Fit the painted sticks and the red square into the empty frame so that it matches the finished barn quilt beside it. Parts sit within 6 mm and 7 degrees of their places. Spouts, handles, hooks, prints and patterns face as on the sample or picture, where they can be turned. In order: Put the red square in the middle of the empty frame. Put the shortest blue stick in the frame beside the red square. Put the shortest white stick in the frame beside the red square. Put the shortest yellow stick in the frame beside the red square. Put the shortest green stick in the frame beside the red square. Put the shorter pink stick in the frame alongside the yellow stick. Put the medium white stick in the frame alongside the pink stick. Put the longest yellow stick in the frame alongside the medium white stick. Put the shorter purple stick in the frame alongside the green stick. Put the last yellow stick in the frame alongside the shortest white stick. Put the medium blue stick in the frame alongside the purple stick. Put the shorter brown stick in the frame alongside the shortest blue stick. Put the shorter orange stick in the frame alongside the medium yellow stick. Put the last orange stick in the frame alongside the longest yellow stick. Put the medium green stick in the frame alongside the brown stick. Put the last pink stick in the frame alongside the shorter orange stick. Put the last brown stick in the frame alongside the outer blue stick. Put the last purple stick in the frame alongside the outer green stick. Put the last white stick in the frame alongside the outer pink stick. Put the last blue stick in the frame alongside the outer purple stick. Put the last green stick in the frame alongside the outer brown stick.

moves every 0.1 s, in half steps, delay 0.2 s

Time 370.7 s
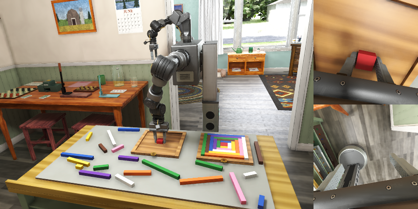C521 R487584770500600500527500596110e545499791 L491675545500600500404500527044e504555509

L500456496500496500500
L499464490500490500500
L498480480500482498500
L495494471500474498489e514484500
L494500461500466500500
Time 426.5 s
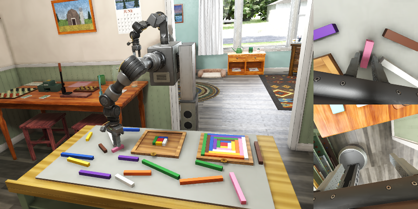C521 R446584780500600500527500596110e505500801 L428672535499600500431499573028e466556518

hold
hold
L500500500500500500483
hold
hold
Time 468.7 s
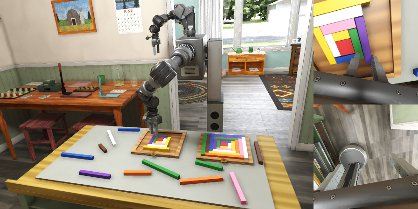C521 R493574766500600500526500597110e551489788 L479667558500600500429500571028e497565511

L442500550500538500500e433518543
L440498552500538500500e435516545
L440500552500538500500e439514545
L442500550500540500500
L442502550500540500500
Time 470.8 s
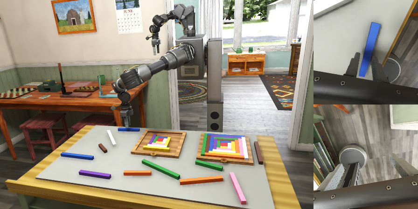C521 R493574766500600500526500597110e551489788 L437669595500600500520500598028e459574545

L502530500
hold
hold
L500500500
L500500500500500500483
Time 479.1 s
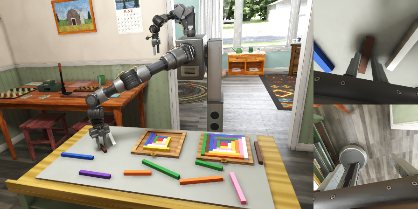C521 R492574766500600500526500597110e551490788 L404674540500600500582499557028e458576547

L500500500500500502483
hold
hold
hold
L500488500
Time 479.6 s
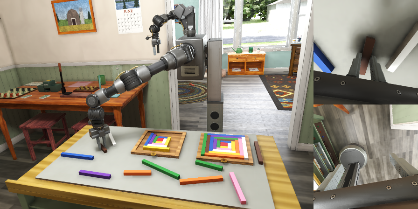C521 R493574766500600500526500597110e551490788 L404674540499600500582500557019e459576546

L500468500
L506458501
L518464502500496498500
L538478506500492498500
L561492513500488500500
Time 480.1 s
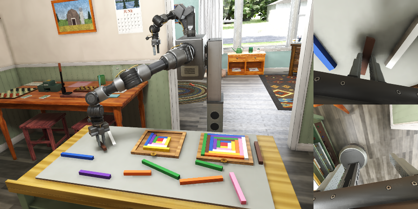C521 R493574766500600500526500597110e551490788 L405668540499600500582500557018e461572542

L585498516500482500500
L603494518500478500500e571482423
L612490521502476498500e574478430
L618490523502476498500
L616492525500474498500
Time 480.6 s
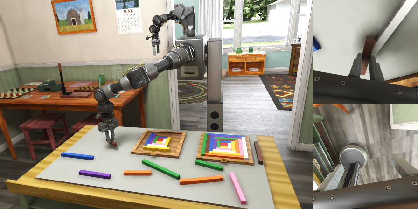C521 R493574766500600500526500597110e551490788 L423666543499600499573501568018e477567524

L616498523500474500500
L616502523502474498500
L618502523502476498500
L614500523500476498500
L616500523500476500500
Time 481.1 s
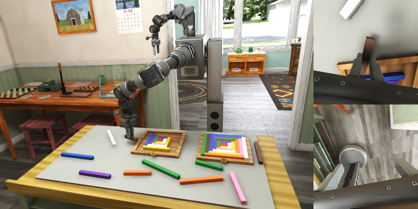C521 R493574766500600500526500597110e551489788 L453664549500600500556500583018e493564513

L614500523500476500500
L616500523502474498500
L606500520502476498500
L595500517500480498500
L575504514500484500500
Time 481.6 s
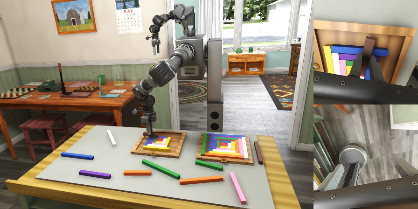C521 R493574766500600500526500597110e551489788 L482664555500600500537500593018e504561508

L551510510500490500500
L530510505500494500500
L512506503
hold
hold
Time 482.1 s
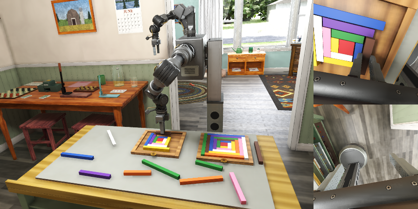C521 R493574766500600500526500597110e551489788 L497666558500600500527500596018e507561507

hold
L502510498
L504520496
L500522496
L496516496
L496510496
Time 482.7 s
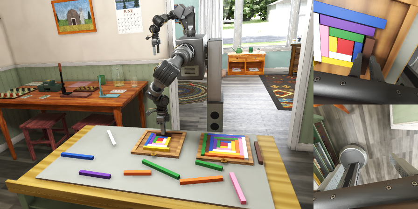C521 R493574766500600500526500597110e551489788 L497669558500600500527500596018e506562507

L498506498500498500510
L498502498
hold
hold
L498498500
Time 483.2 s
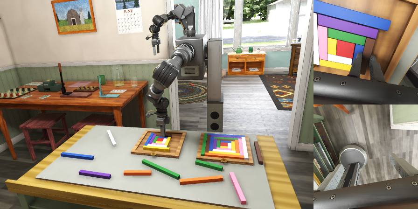C521 R493574766500600500526500597110e551489788 L497671557500600500526500597028e506563507

L498486496
L495474489
L489478471
L480490449500498500500
L468500422500494500500
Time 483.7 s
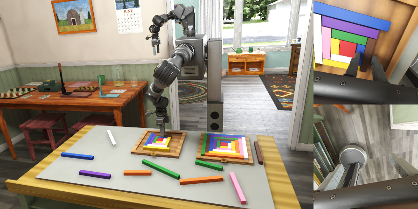C521 R493574766500600500526500597110e551489788 L496667555500600500526500597028e509559506

Re500500500 L460502405500494500500e550474487
L455500396500494500500
L455498396502494500500
L457500397500492500500
L457500399500492500500
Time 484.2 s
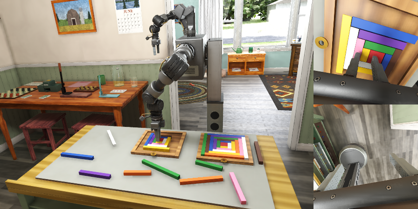C521 R493574766500600500526500597110e551489788 L486667533500600500522500598028e519553503

L455500398500494500500
L455500396498494500500
L457508397498494502500
L457514397498494500500
L455510396500494500500
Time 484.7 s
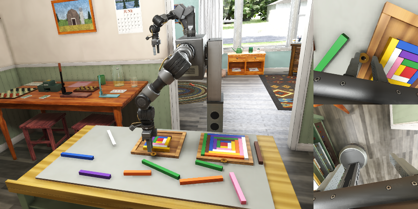C521 R493574766500600500526500597110e551489788 L475667507500600500516500599028e518553504

L455504400500494500500
L462500409498494502500
L468498424498494502500
L478498443
L484498462498498500500
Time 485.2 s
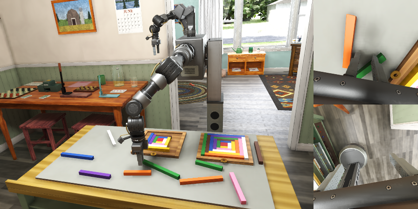C521 R493574766500600500526500597110e551489788 L465669483500600501511499599028e507560507

L492500481
L496500496
hold
L500498500
hold
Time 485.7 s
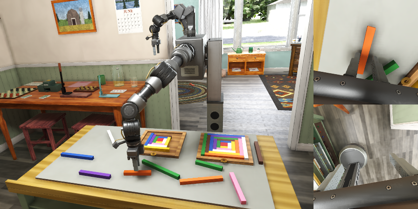C521 R493574766500600500526500597110e551489788 L462669476500600500509500600028e503563508

L498510498
L496528498
L496532498
L498522500
hold
hold
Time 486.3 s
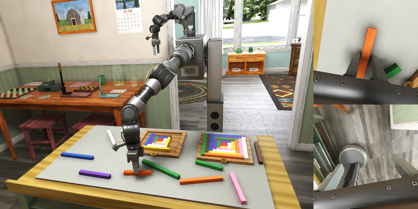C521 R493574766500600500526500597110e551489788 L462673475500600500509500600028e500566510

hold
L500500500500500500483
hold
hold
hold
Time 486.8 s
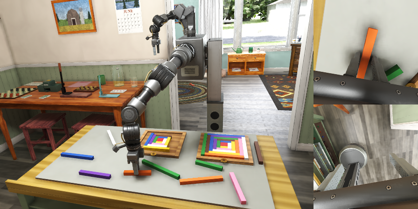C521 R493574766500600500526500597110e551489788 L462674475500600500509500600020e500567510

L500488500
L500470500
L504460502500498500490
L507464509500494500500
L514476522500488500500
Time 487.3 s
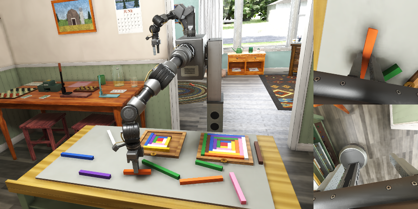C521 R493574766500600500526500597110e551489788 L462670475500600500509500600018e502564509

L522488533500478500500
L533498546500470500500
L540500555502466500500
Re500500500 L543498561502462500500e552476486
L545494563502460500500
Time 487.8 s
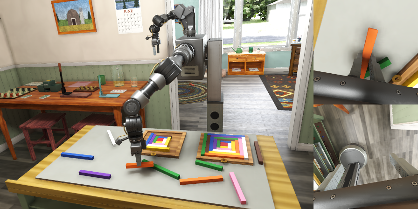C521 R493574766500600500526500597110e551489788 L467666483500600499492501600018e512557505

L545492565500460500500
L545490561500460500500
L543492563500460500500
L543496563502460500500
L545498563502462498500
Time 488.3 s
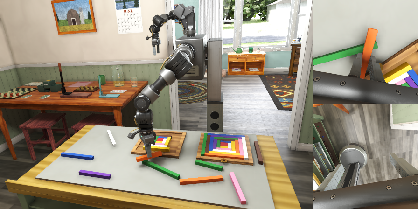C521 R493574766500600500526500597110e551489788 L478665499499600499458500591018e524551503

L545500561502462498500
L545500561500460500500e528494497
L545500563500460500500e522498498
L545500563500460500500e522502498
L545500563500460498500e512500499
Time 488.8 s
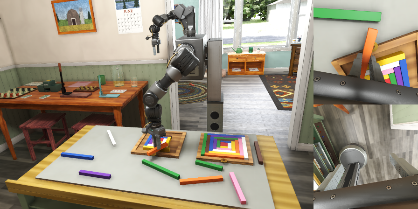C521 R493574766500600500526500597110e551489788 L490664515500600500430500571018e530549502

L543500563500460500500
L545500561502460500500
L542500557502464500500
L537498550500468500500
L528502539500474500500
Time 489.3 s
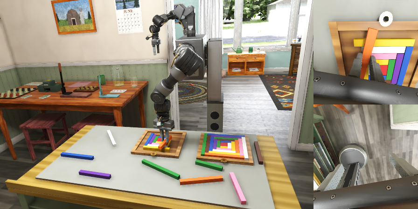C521 R493574766500600500526500597110e551490788 L501664531500600500409500543018e532549502

L519508528500482500500
L512512515502490498500
hold
L502502500
hold
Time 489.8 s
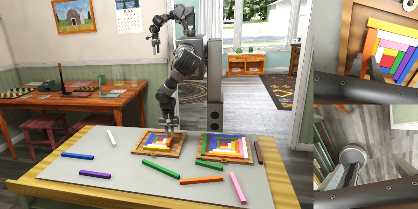C521 R493574766500600500526500597110e551490788 L506666539500600500404500526018e530550502

hold
L504498500
L506502499
L506512499
L502522500
L498520500
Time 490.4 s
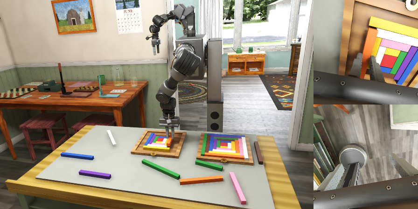C521 R493574766500600500526500597110e551490788 L507666539500600501404500526018e530550502

L496516498
L496510498
L498506500500500500510
L498502500
hold
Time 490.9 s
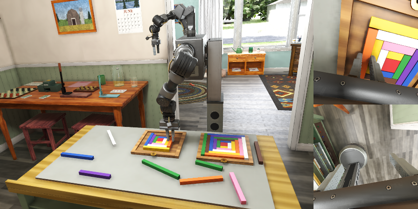C521 R493574766500600500526500597110e551490788 L507670538500600501404500526018e527552502

hold
L500496500500500500505
L500484496500502500500
L501474492500504500500e532488498
L499480476500512502500
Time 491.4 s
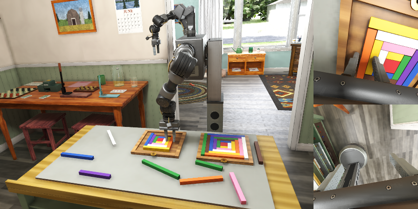C521 R493574766500600500526500597110e551490788 L507670538500600501404500527033e527552502

L495492459500520502500
L493498437500530500500
L492500425500536500500
L491500418498540500500
L491500417498542500500e522492500
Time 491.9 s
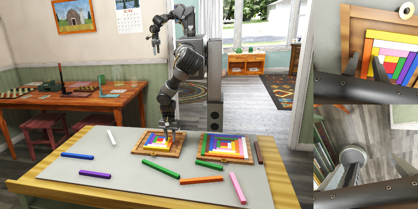C521 R493574766500600500526500597110e551490788 L506667528500600501409500542033e536548502

L491500417500542500500
L491500418500540500500
L491500417500540500500
L489500418500540500500
L491506418498540500500
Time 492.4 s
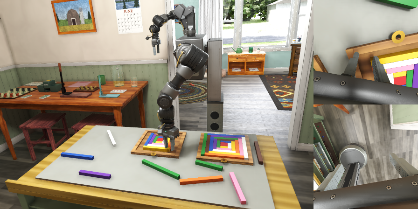C521 R493574766500600500526500597110e551490788 L503667507500600501430500572033e538546502

L491512418498540502500
L491508417500542502500e476512499
L491502418500542500500e478514500
L491496418498540500500
L491496420498540500500
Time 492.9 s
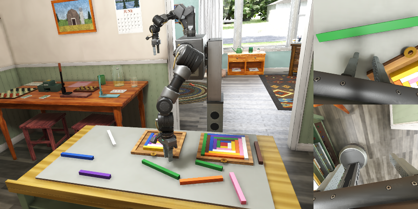C521 R493574766500600500526500597110e551489788 L501668486500600501460499592033e532547502

L492496429500536500500
L493498439500530500500
L495498457498522500500
L499498472498514500500
L500498486
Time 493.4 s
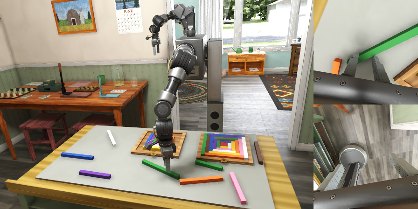C521 R493574766500600500526500597110e551490788 L499668468500600501490500599033e525551503

hold
hold
L500500500500500500500
hold
hold
B496500500
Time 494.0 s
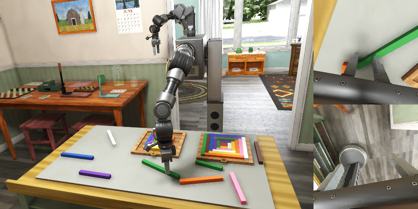C521 R493574766500600500526500597110e551490788 L499668465500600500494500600033e524551503

B485500499
B470500499
B455500498
B445500498
B440500498
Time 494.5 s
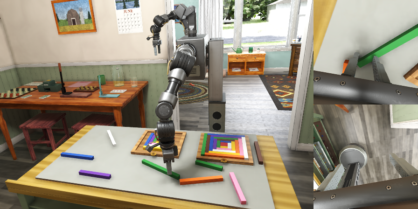C521 R499575765501600500526500597110e561490785 L505668464501600500495500600033e534551500

B443500498
B450500498
B461500498
B476500498
hold
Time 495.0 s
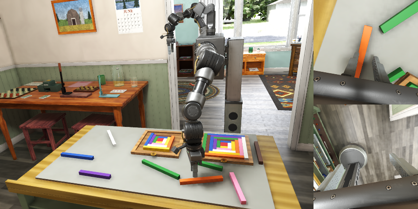C521 R530574757500600500527500596110e589490778 L533667456500600500495500600033e559551493

hold
hold
hold
hold
hold
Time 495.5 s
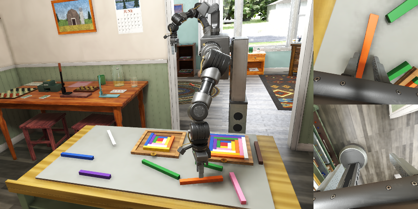C521 R532575757500600500527500596110e591490778 L535668456500600500496500600033e561551493

hold
hold
hold
hold
L502522498
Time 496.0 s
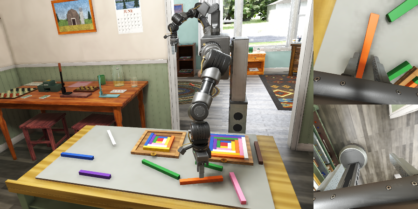C521 R533574756500600500527500596110e591489778 L536668456500600500495500600033e561551493

L504542496
L500538498
L498518498
hold
hold
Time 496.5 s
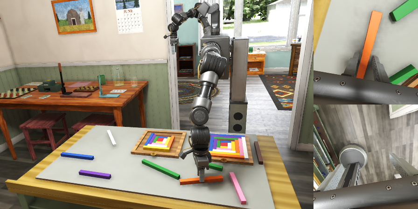C521 R533574756500600500527500596110e591490778 L536674455500600500495500600033e557555493

hold
L502500500500500500478
L500500500
hold
hold
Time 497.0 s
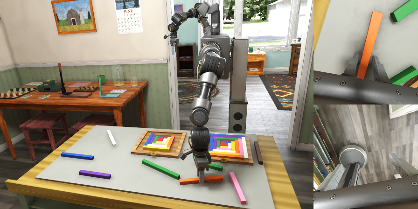C521 R533574756500600500527500596110e591490778 L536674455500600500495500600025e557556493

hold
hold
L500490500
L500470500
L497458506
L490462513500502500500
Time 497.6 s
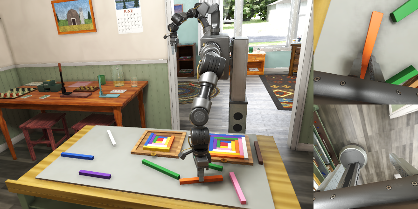C521 R533574756500600500527500596110e591490778 L536672455500600500496500600018e558554493

L477478530500504500500
L460490548500508500500
L446498564500510500500
L435502579500512500500
L428502588500512500500
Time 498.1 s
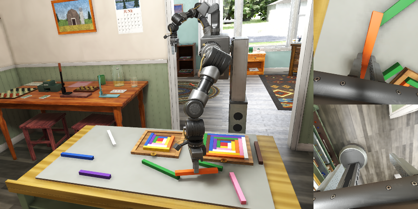C521 R533574756500600500527500596110e591489778 L528666464500600500500500600018e561549493

L425500592500512500500
L425496592502512500500
L425494590502512500500
L425492590500512500500
L426492588500514500500
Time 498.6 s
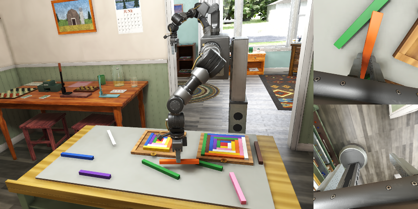C521 R533574756500600500527500596110e591489778 L510666487500600500511500599018e554553494

L423492592500514500500
L425496592500512500500
L430498587500512500500
L439500574500510500500
L454504555500508500500
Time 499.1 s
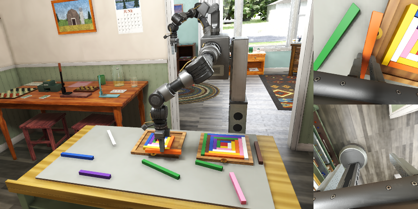C521 R533574756500600500527500596110e591489778 L491664509500600500522500597018e540561498

L467508541500506500500
L481510522e477506511
L493506509
hold
hold
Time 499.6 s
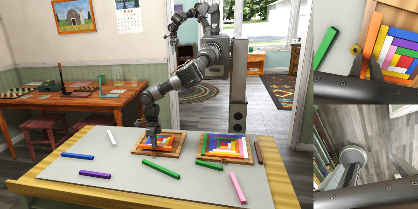C521 R533574756500600500527500596110e591490778 L483666518500600500527500596018e532564502

hold
L500508502
L499516506
L501514508
L503508508
L501504506
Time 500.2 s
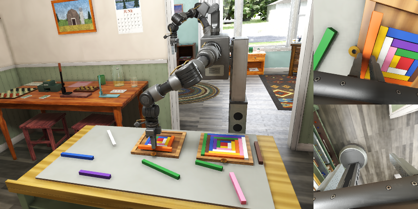C521 R533574756500600500527500596110e591490778 L483668519500600500526500596018e531565503

L502504502
L500506500
L500510500
L500510500
hold
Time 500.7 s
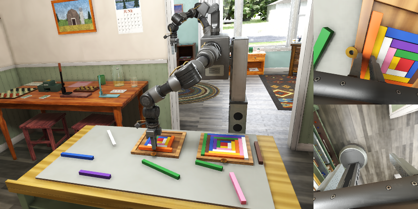C521 R533574756500600500527500596110e591490778 L483670520500600500526500596018e531566503

hold
hold
L500500502500500500510
hold
L500500500
hold
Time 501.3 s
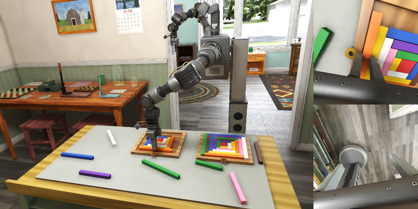C521 R533574756500600500527500596110e591490778 L483671520500600500526500596019e531566503

L502492498500500500505
L505478494500502500500
L514474483500506500500
L526484465500512500500
L541496442500518500500
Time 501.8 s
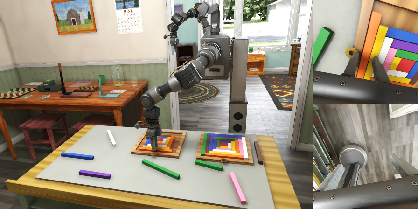C521 R533574756500600500527500596110e591490778 L484668520500600500527500596033e533565502

L555500424500524500500
L559500418500526500500
L555500426500524500500
L543500442500518500500
L529502461500512500500
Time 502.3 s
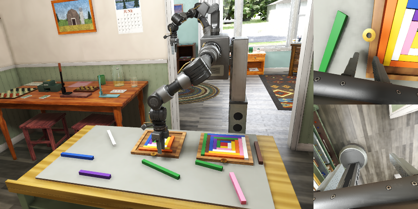C521 R533574756500600500527500596110e591490778 L496667503500600500544500590033e544559497

L515504477500508500500
hold
hold
hold
B499500500
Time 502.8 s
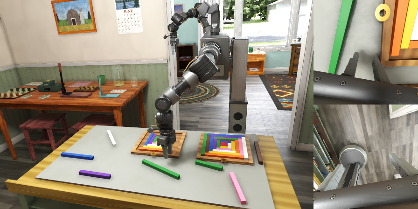C521 R533574756500600500527500596110e591490778 L501668496500600500552500585033e547557496

B492500500
B480500500
B465500501
B452500501
B443500501
